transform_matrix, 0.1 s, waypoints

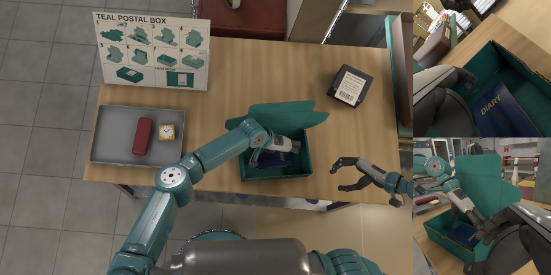R 309 -370 152, -13 70 -70, 96 26 9, 39, tips 15 20 124, 21 74 125, 4 74 125. L 436 -212 49, 0 0 -100, 0 100 0, 96, tips 15 24 116, 22 -118 117, 5 -118 118. Base. Camera 126 60 1249, 31 -3 -95, -8 -100 0
right matrix: -0.244 0.961 -0.128 0.309 0.665 0.262 0.699 -0.370 0.706 0.085 -0.703 0.152; gripper: 0.039; thumb: 0.015 0.020 0.124; index: 0.021 0.074 0.125; middle: 0.004 0.074 0.125
left matrix: -1.000 0.000 0.001 0.436 0.000 1.000 -0.002 -0.212 -0.001 -0.002 -1.000 0.049; gripper: 0.096; thumb: 0.015 0.024 0.116; index: 0.022 -0.118 0.117; middle: 0.005 -0.118 0.118
base: 0.000 0.000 0.000

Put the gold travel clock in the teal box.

right matrix: -0.252 0.959 -0.128 0.309 0.668 0.268 0.695 -0.369 0.701 0.089 -0.708 0.152
left matrix: -1.000 -0.005 -0.003 0.437 -0.005 1.000 0.002 -0.211 0.003 0.002 -1.000 0.115; index: 0.021 -0.119 0.117; middle: 0.005 -0.119 0.118
